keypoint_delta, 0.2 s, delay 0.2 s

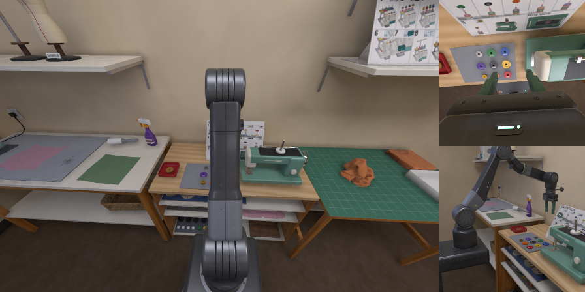R 78 503 715, 1 100 0, 100 -1 -5, 63. Base. Camera 776, 0 62 79, 100 0 0

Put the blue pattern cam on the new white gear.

R466590505500499500500500500 B500500500
